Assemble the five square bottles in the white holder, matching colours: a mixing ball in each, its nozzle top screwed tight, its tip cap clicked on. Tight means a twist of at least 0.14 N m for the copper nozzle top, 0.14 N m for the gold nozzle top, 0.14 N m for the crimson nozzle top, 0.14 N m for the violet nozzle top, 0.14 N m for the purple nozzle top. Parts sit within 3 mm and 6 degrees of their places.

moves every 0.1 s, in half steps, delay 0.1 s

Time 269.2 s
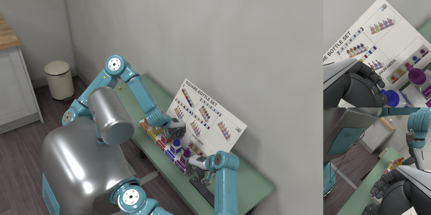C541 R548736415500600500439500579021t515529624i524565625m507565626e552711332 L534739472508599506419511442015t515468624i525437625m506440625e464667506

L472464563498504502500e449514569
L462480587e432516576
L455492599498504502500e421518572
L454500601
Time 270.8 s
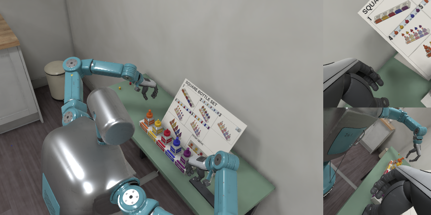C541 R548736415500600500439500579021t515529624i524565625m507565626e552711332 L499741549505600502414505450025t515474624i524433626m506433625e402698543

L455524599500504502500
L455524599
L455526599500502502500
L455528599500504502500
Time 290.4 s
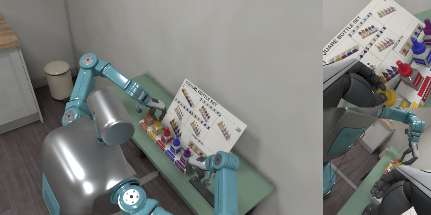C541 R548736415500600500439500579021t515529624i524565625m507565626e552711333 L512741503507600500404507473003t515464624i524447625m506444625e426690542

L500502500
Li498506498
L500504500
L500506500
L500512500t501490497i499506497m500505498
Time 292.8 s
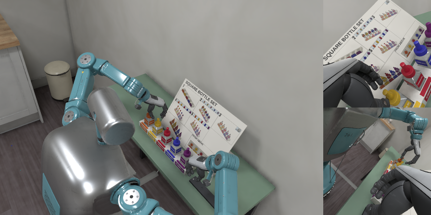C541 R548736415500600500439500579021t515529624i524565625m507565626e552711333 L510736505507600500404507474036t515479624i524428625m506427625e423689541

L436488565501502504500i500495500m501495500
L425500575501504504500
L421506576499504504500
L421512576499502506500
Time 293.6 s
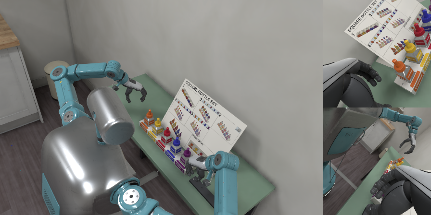C541 R548736415500600500439500579021t515529624i524565625m507565626e552711332 L479736534502600500403502477052t515487624i524420625m507420625e388709540

L467500532501502504500
L483500517
hold
hold
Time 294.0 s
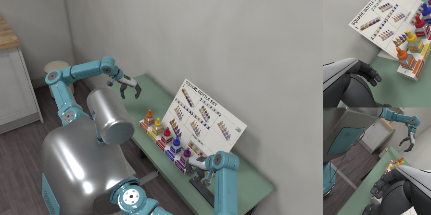C541 R548736415500600500439500579021t515529624i524565625m507565626e552711332 L473736540500600500402500478052t515487624i524420625m507420625e382713537

hold
hold
hold
hold
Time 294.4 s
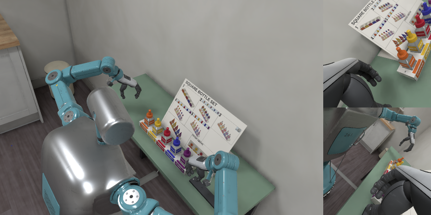C541 R548736415500600500439500579021t515529624i524565625m507565626e552711332 L473736540500600500402500478052t515487624i524420625m507420625e382713537

hold
hold
hold
hold
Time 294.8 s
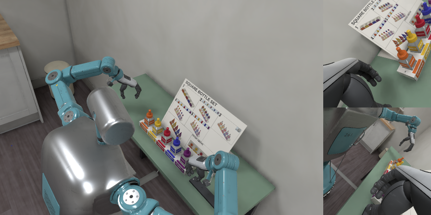C541 R548736415500600500439500579021t515529624i524565625m507565626e552711332 L473736540500600500402500478052t515487624i524420625m507420625e382713537

done
